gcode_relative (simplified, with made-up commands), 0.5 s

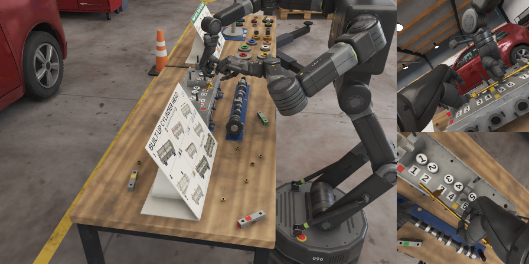R 536 -49 161, -59 7 -80, 81 6 -59, 0, tips 20 36 107, 19 53 107, 7 45 62, -10 43 56, -22 42 51. L 504 58 219, 68 -18 -71, -71 6 -70, 14, tips 15 -27 125, 15 -67 125, 6 -44 74, -10 -40 66, -21 -39 60. Base. Camera 329 1465 860, 16 -82 -55, -98 -18 -1

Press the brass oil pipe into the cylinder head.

T1 G91 G1 X0.0 Y-1.3 Z-6.7 A1.8 B0.0 C1.7 S0.0
T2 G91 G1 X6.8 Y-3.5 Z-18.2 A0.1 B-1.9 C0.0 S13.9
